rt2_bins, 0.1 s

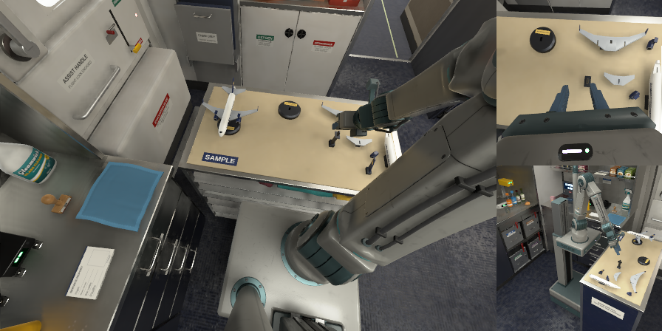R 462 -71 155, 48 11 -87, 19 -98 -2, 40. Base. Camera -14 161 689, 45 9 -89, 19 -98 0

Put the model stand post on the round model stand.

0 129 124 124 126 132 119 162 128 128 128
